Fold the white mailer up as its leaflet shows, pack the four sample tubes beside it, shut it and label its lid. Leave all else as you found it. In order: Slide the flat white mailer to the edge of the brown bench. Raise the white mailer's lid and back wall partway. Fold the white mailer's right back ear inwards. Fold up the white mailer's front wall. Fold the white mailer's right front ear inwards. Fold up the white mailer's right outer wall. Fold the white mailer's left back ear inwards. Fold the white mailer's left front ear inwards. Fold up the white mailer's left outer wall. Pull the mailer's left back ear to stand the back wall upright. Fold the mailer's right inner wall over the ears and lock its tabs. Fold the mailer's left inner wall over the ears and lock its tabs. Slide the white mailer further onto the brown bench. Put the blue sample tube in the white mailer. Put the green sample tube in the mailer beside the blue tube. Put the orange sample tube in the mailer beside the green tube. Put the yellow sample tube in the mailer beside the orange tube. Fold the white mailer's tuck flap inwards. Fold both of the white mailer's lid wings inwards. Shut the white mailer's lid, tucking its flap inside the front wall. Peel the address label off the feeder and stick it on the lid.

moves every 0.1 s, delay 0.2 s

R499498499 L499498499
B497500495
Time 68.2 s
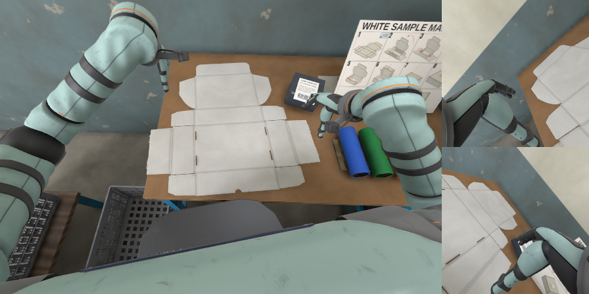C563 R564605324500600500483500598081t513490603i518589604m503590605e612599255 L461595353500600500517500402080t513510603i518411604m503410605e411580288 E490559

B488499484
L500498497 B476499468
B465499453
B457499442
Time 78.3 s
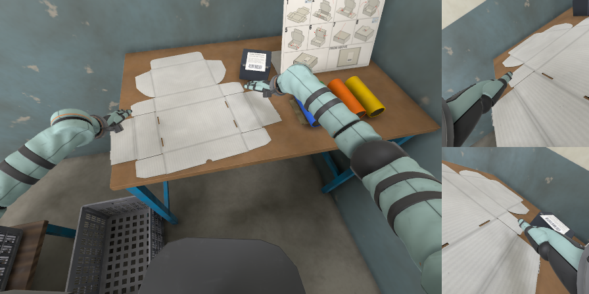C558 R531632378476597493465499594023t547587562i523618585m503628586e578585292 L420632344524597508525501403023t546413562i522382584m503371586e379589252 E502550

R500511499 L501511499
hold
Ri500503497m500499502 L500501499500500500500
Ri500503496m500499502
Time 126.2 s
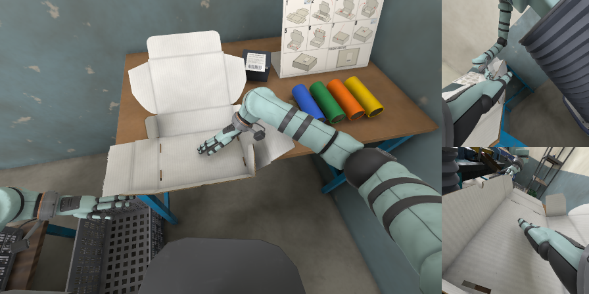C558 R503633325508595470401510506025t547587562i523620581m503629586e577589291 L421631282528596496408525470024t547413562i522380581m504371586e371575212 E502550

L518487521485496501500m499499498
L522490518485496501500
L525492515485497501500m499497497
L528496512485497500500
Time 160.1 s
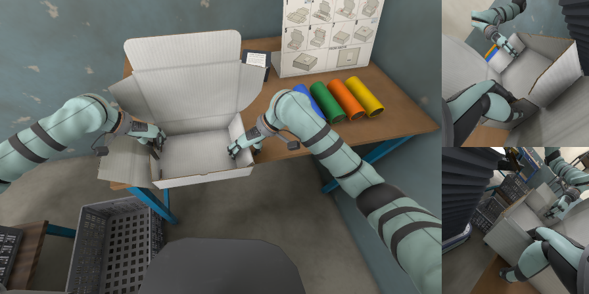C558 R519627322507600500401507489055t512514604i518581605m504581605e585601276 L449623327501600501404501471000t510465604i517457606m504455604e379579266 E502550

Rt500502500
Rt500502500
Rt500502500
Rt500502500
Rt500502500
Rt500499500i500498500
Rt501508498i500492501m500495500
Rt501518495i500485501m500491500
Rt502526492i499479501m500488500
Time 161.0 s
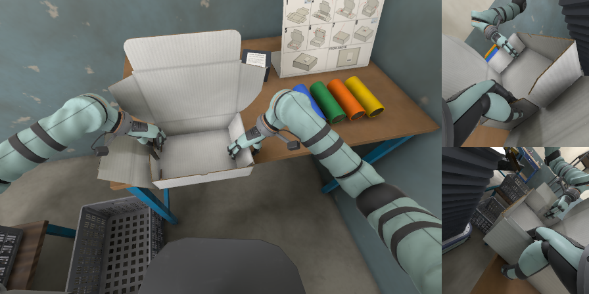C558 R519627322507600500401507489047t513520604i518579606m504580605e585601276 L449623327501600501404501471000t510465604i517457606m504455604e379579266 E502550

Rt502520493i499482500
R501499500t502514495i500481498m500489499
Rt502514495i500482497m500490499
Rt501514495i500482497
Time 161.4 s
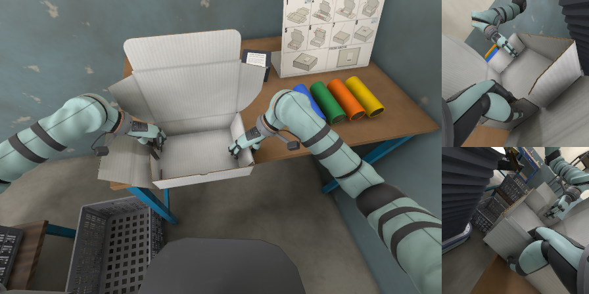C558 R519627322507600500401507489024t514534600i518570606m504571605e585601275 L449623327501600501404501471000t510465604i517457606m504455604e379579266 E502550

Rt502517493i499482496m500491498
Rt502518492m500491498
R499499499500499500500t502519491i499483496m500491498
Rt502519491
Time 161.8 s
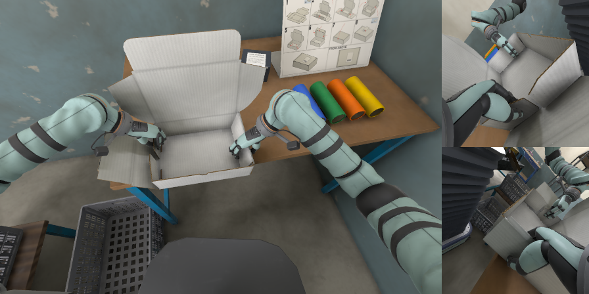C558 R519627322507600500401507488020t514534601i517567605m504568605e585601275 L449623327501600501404501471000t510465604i517457606m504455604e379579266 E502550

R499498500t502520491i500484497
hold
hold
R498499500
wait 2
Lt507470484m500509495
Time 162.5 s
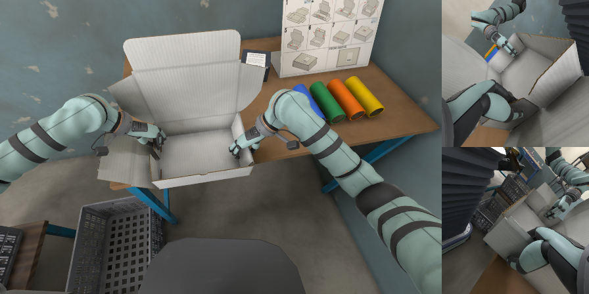C558 R519627322507600500401507488020t514534602i518566605m504567605e585601276 L449623327501600501404501471000t510465604i517457606m504455604e379579266 E502550

R498499500500500502500
R499499500500500504500
R499499500500500505500t502521489
R499499500499500505500
R499499500499500505500
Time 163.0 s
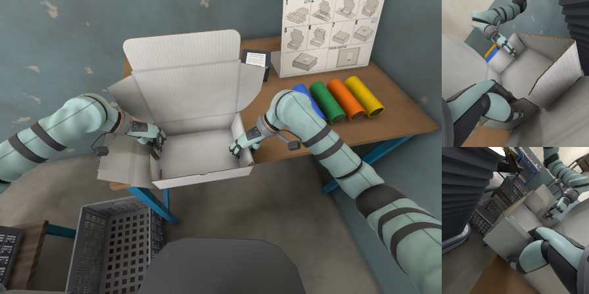C558 R519627322503600500401503487019t514534602i518565605m504566605e585602275 L449623327501600501404501471000t511465605i517457606m504455604e379579266 E502550

R498499499500500504500
R498498499500500503500
hold
hold
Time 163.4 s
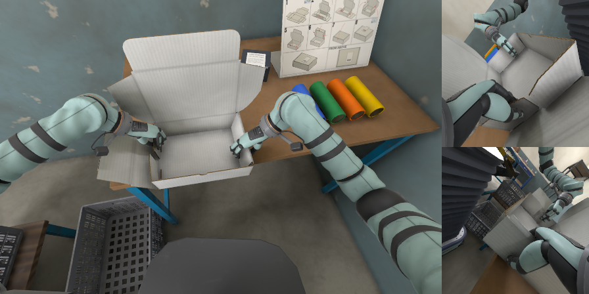C558 R519627322497600500401497487018t514535601i518565605m504566605e585603273 L449623327501600501404501471000t511465605i517457606m504455604e379579266 E502550

R498498500499500504500
R499498501499500508500
R499498501499500510500
R499498501499500509500
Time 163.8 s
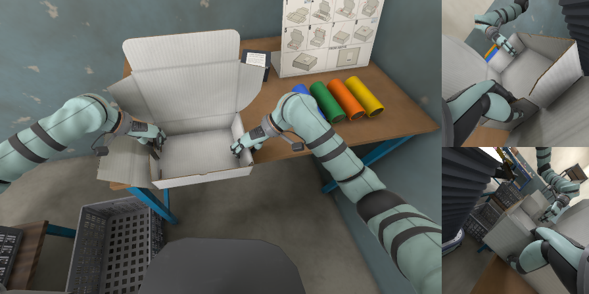C558 R519627322492600499401491487017t514535601i518564605m504566605e586604272 L449623327501600501404501471000t511465605i517457606m504455604e379579266 E502550

R499499500499500506500
hold
hold
hold
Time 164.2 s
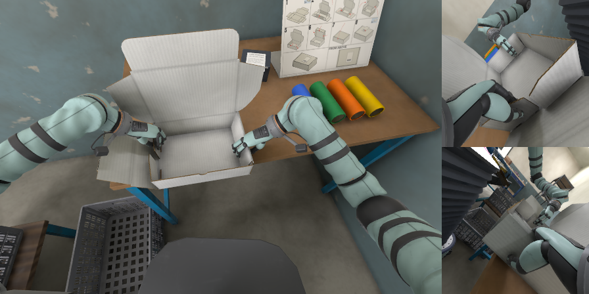C558 R519627322483599498402483487016t514536601i518564605m504565605e586605270 L449623327501600501404501471000t511465605i517457606m504455604e379579266 E502550

R498498500500500502500
R499498500499500504500
R500499500499500505500
R501499500499500505500
R502498500499500505500
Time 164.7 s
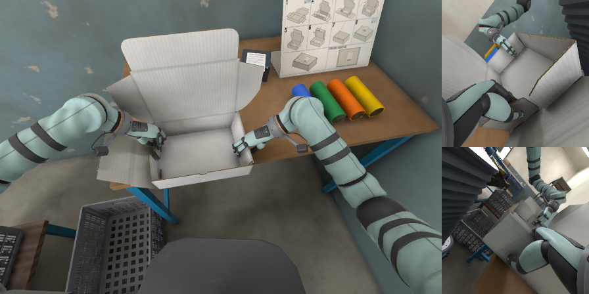C558 R519627322479598497403478487016t514536601i518564605m504565605e586606269 L449623327501600501404501471000t511465605i517457606m504455604e379579266 E502550

R502498500500500506500
R502498500e496504496
hold
hold
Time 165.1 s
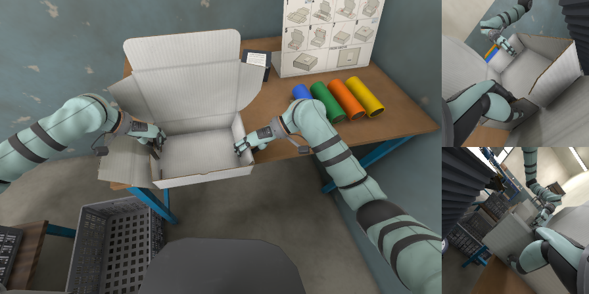C558 R520627322475597497404475487016t514536601i518564605m504565605e586607267 L449623327501600501404501471000t511465605i517457606m504455604e379579266 E502550

R501498499500500500500
R501498499500500498500
R500498499500500497500
R500498499501500497500
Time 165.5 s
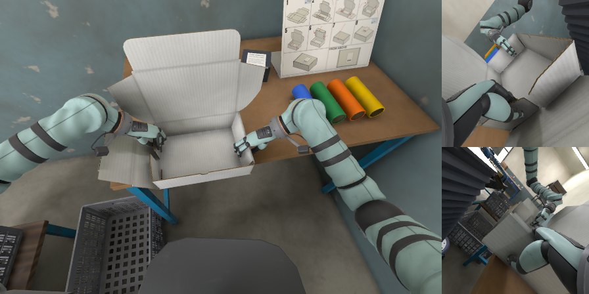C558 R520627322479598497403479488015t513537601i518564605m504565604e585607268 L449623327501600501404501471000t511465605i517457606m504455604e379579266 E502550

R499498499501500496500t502520490i500485497m500492499
R499499499501500496500
R499499500501500496500
R498499500501500495500t502521489i499485496m500492498
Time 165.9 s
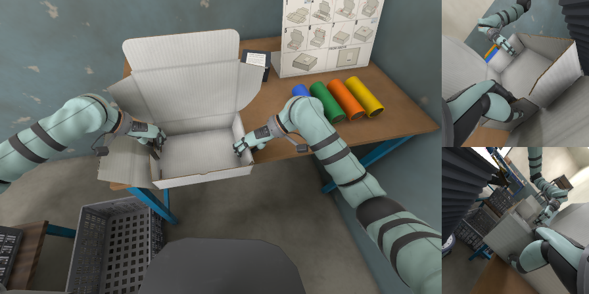C558 R520627322485599498402484488012t513538601i518562605m504563605e586606270 L449623327501600501404501471000t511465605i517457606m504455604e379579266 E502550

R497499499500500494500
R497499499500500495500 Lt506470484i498520489m500508496
R498499500500500497500
hold
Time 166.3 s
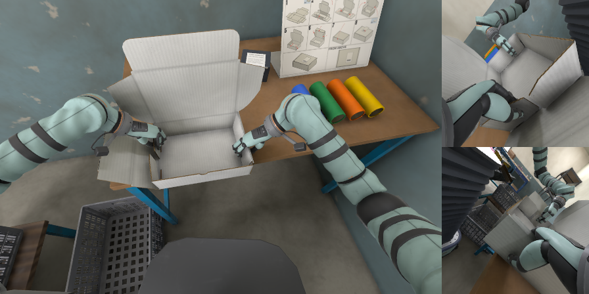C558 R519627322492600499401492488011t513538601i517561605m504562604e586604272 L449623327501600501404501471000t511465605i517457606m504455604e379579266 E502550

hold
hold
R498500500501500497500t502522487i500488497m500495499
R498500499501500494500
R498500499501500494500
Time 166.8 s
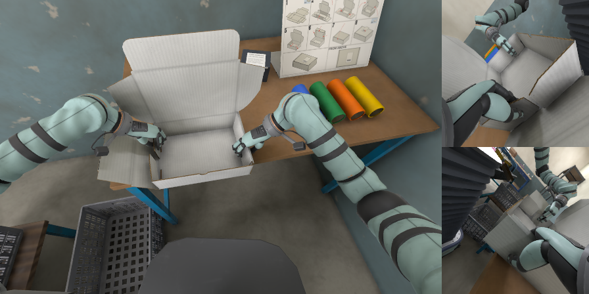C558 R520627322494600499401493487010t513538601i517560605m504562604e586603273 L449623327501600501404501471000t511465605i518457605m505455604e379579266 E502550

R498500500501500494500
R498500500501500493500
R497501499500500493500
R497501500500500493500
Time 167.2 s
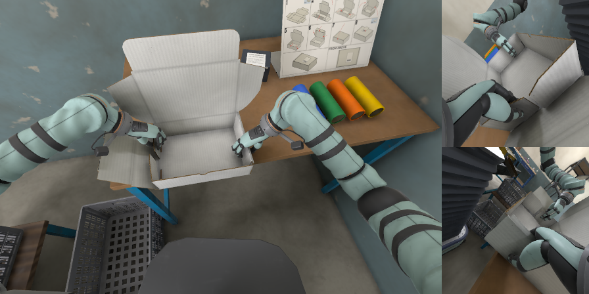C558 R520627323503600501401503487009t513539601i517560604m504561604e586601275 L449623327501600501404501471000t511465605i518457605m505455604e379579266 E502550

R498501500501500494500
R498501499501500496500
hold
hold
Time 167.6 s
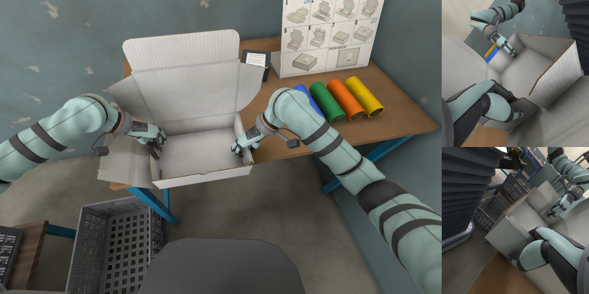C558 R520627323512599502401512487007t513539601i517558604m504560604e585600277 L449623327501600501404501471000t511465605i518457605m505455604e379579266 E502550

R499501500499500501500
R499501500499500503500
R500501500499500504500
R500500500500500505500
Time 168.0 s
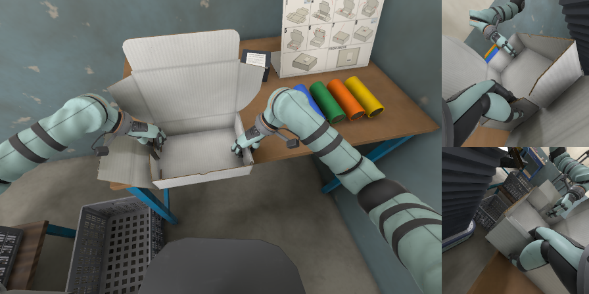C558 R520627323509600501401509487007t513540601i517558604m504560604e586600277 L449623327501600501404501471000t511465605i518457605m505455604e379579266 E502550

R500500500500500504500
R500500499499500504500
Rt502522487i500489498m500495499
hold
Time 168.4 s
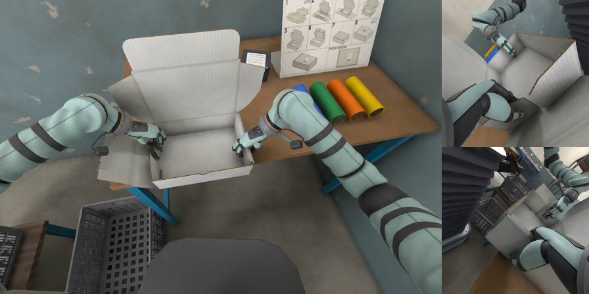C558 R520627323503600500401503487006t513541600i517559604m504560604e586601275 L449623327501600501404501471000t511465605i518457605m505455604e379579266 E502550

hold
hold
hold
R499500501500499501500t501511494i500494498m500497499e495503500 L499503499
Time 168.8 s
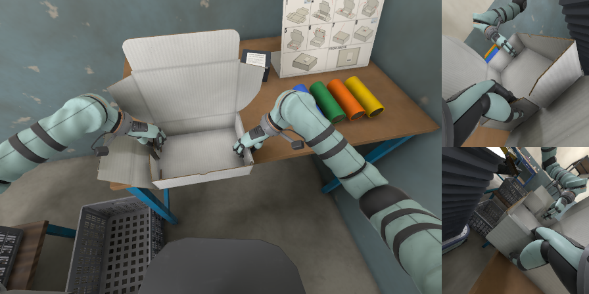C558 R520627322502600500401502487005t513542601i518559605m503560604e587601274 L449623327501600501404501471000t511465605i518457605m505455604e379579266 E502550

R499499503500499502500t500500499i500499500m500499500 L499502499
R499499507t500499500i500501500m500501500 L500501500
R500500511t500499500i500501500m500502500
R501500514t499499500i500502500m500502500 L501500500500500500500i497521489m499507497
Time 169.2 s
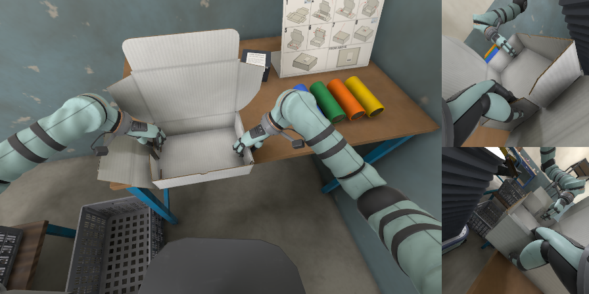C558 R520627324500600500401500486009t514539601i518560605m503561604e586602275 L449623327501600501404501471000t511466605i518457605m505455604e379579266 E502550

R500501516t499499500i500502500m500502500 L501499500
R500502511t499486502i500506500m500506500
R502504503t499478502i499507500m500507500
R503505500t499479502i499507500m500507501
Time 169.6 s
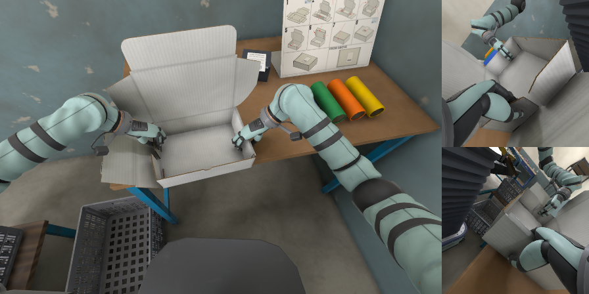C558 R520628330500600500401500486017t513535602i518564605m504565604e583600278 L449623327501600501404501471000t511465605i518456606m503455604e379579266 E502550

R503507499t500488501i499505500m500505501
R504509499t500496501
R505511500
Ri500499500m500499500
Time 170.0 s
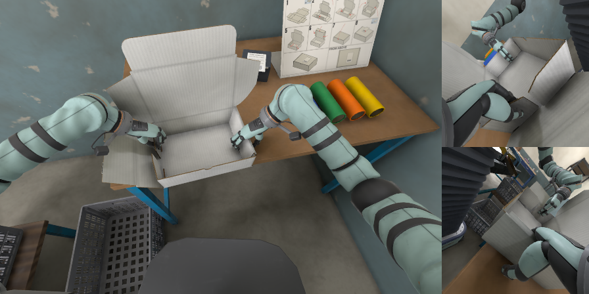C558 R520628330500600500401500486044t513516604i517572605m504573605e583600278 L449623327501600502404501471000t511465604i518456606m503454604e380579266 E502550

Ri501498500m500498500
Ri501497500 Lm501509496
Ri501497500m500497500
Ri500497501m500497500
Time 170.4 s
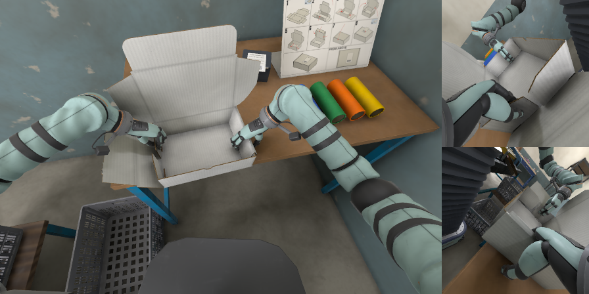C558 R521629331500600501401500486043t513516605i518571605m504573605e583600278 L449623327501600502404501471000t511465604i518456606m503454605e380579267 E502550

Ri500497501m500497500
Ri500497500m500497500
Ri500497500
hold
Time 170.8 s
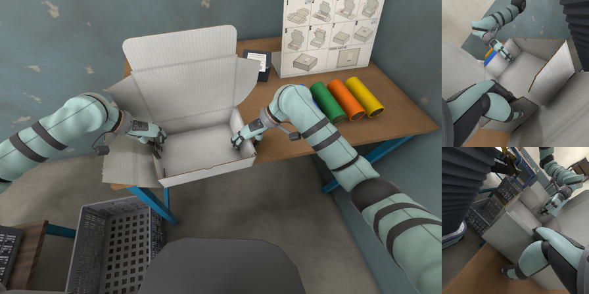C558 R521629331500600501401500486041t513516605i518569606m504571606e583600278 L449623327501600502404501471000t511465604i518456606m503454605e380579267 E502550

Ri500498500
Rm500498499
hold
Ri500499499
hold
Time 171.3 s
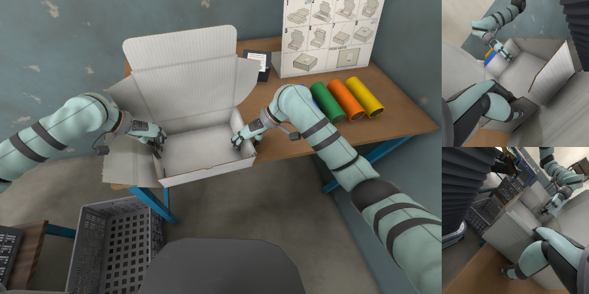C558 R521629331500600501401500486039t513516605i518568606m504569605e584600278 L449623327501600502404501471000t511465604i518456606m503454605e380579267 E502550

Lt505471485i498523488
hold
Rm499499500
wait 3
Ri499500501m500499500
Rm501500500
hold
Ri500499500
Lt504471485m501509495
hold
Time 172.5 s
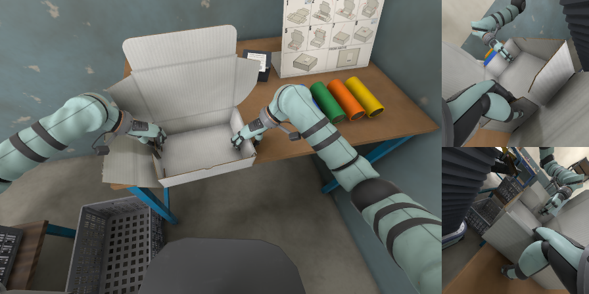C558 R521629331500600501401500486040t513517605i517568606m504570605e583600278 L449623327501600502404501471000t511465604i517456606m504455605e380579267 E502550

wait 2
R504506499499498500500t500504500i501500500 L501500501
R502503499499495499500 L501501501
R501500500499494499500t500504500 L500502501
R499498499499495499500t500504500 L500502500m500508497
R499498499499497500500t500504500
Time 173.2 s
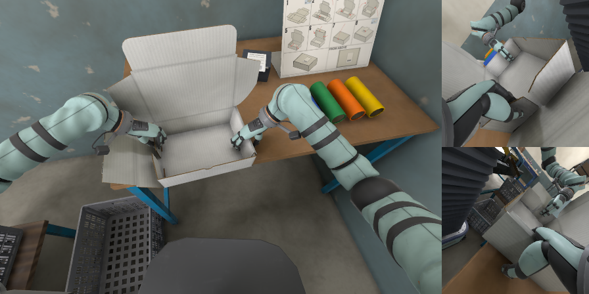C558 R520628330501600501402502480037t513520605i518569606m504570605e582599280 L449623327501600501404501471000t511465605i517456606m504455604e380579266 E502550

Rt500504500m499500500
Rt500504500m499500500
Rm500500501
R501499499t500503500m501500500
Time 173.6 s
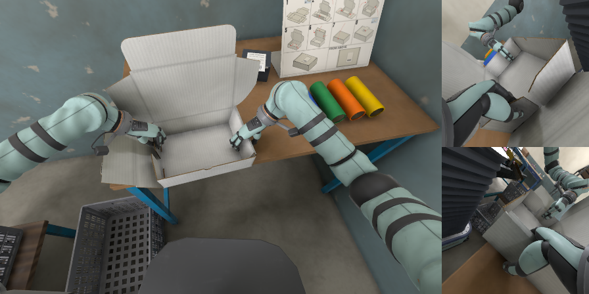C558 R520628330502600500403501478033t513524605i518569606m503570605e582598280 L449623327501600501404501471000t511465605i517456606m504455605e379579266 E502550

Rt500504500i499500500
hold
R501499499500500501500t500504500
Rt500504500i500501500
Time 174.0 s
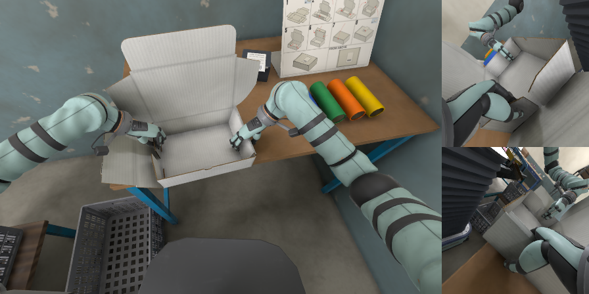C558 R520628330501600500403501478029t513528605i518570606m504570605e582598280 L449623327501600502404501471000t511465605i517456606m504455605e379579266 E502550

Rt500504500
Rt500504500
Rt500504500i500501500
Rt500504500
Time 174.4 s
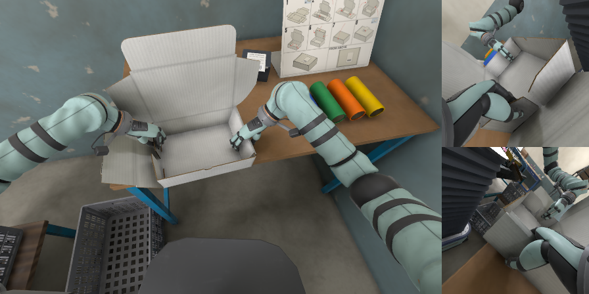C558 R520628330501600500403501478026t513532605i517571606m504571605e582599280 L449623327501600502404501471000t511465605i517456606m504455605e379579266 E502550

Rt500502499i500499500
Rt501512494i500491499m500495499
Rt502521489i500484498m500491499
Rt503525486i500481497m500489498
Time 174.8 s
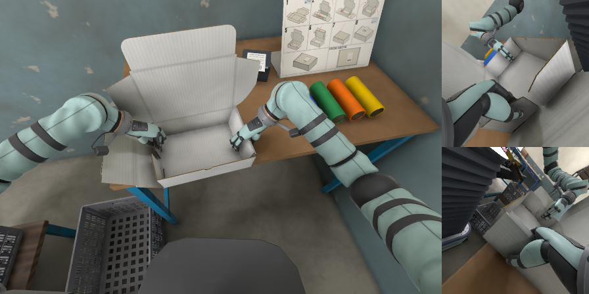C558 R520628330501600500403501478022t513535604i517570606m504570605e582599280 L449623327501600502404501471000t511465605i517456606m504455605e379579266 E502550

Ri500486498m500493499
Rt503526486i500489497m500494498
Rt503526486m500495499 Lt503471485m500508496
hold
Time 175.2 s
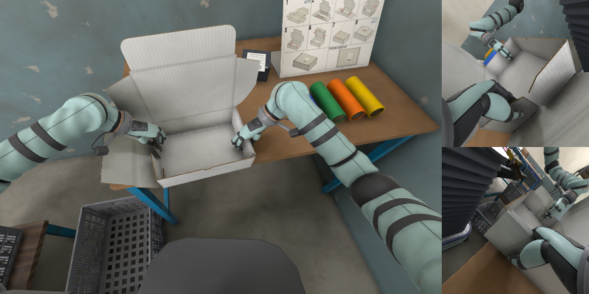C558 R520628330502600500403502478007t513540603i518558604m504560603e582599280 L449623327501600502404501471000t511465605i517457606m504455605e379579266 E502550

Rm500498500
hold
R499500499
R499502499m500498499
R499504499
R500505499
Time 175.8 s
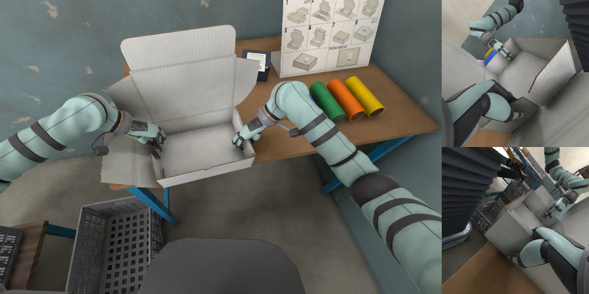C558 R520628330502600500403502478005t513540603i518557604m504559603e582598280 L449623327501600502404501471000t510465605i517457606m505455605e379579266 E502550

R500507499499500502500i499493499
R501508499
R501508499i499491498m500498500
Ri500491497
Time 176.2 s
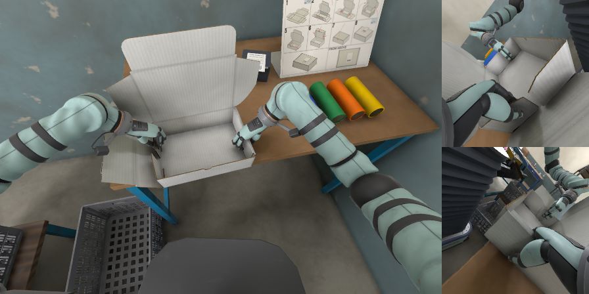C558 R520628330502600500402502478005t513540603i517557604m504558603e582599281 L449623327501600502404501471000t510465605i517457606m505455605e380579267 E502550

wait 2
R501509499
R501511499t503525486
R502512499
hold
R502513499
hold
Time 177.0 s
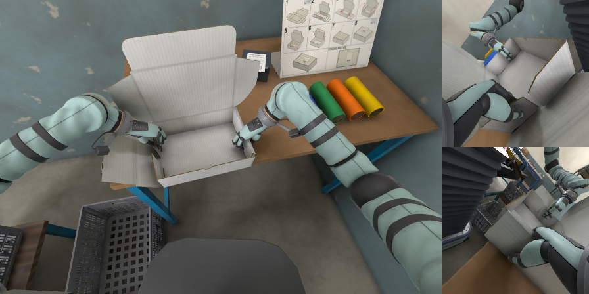C558 R521629331502600500402502478004t513540603i517556604m504558603e582599281 L449623328501600502404501471000t510465605i517457606m505455605e380579267 E502550

hold
Rt500509496
Rt498487501
Rt499488501
Rt500488500
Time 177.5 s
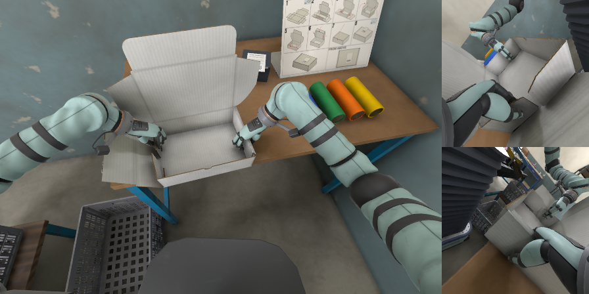C558 R520629331502600500402502478006t512537604i517555603m504557603e582599281 L449623328501600502404501471000t510465605i517457606m505455605e380579267 E502550

R505509500t498485500
Rt498491500
Rt498495501
Rt499500501
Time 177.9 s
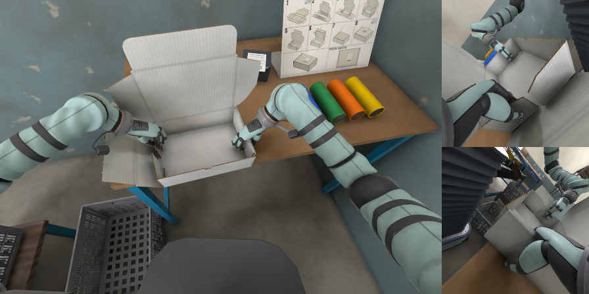C558 R520629330501600500402501478019t511523604i517553603m504557603e582599280 L449623328501600502404501471000t510465605i517456606m505455605e380579267 E502550

hold
Rt499502500
hold
hold
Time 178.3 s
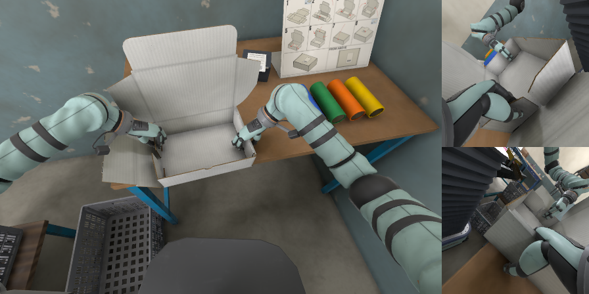C558 R520629330501600500403501478020t509522605i517552603m504557603e582599280 L449623328501600502404501471000t510465605i517456606m505455605e380579267 E502550

Lt502485494i500512495m500504498
L500501500t500499500i500501500m500501500
L500500500t500501500i499499500m500499500
L501499497500499500500t499502500i498499500m500499500
L502496488499494501500t499502500i499498500m500498500
L503493478498491501500t500503500i500495501m500498500
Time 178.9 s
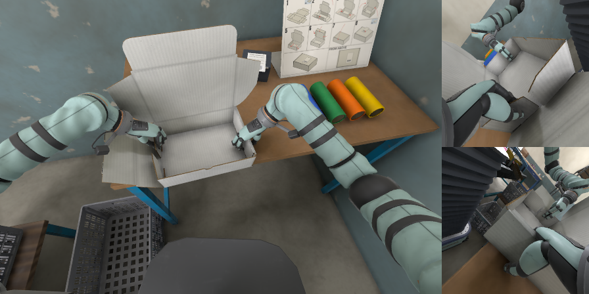C558 R520629330501600500403501478020t509522605i517552602m504557603e582599280 L449623327501600502404502471001t510467605i517454606m505453605e380579266 E502550

L505494474t501508500i500491499m500491500
L506496474499501500500t502513500i500484498m499487500
L506497476499504500500i500489497m499486500
L506498478499505500500i500492499m499493500
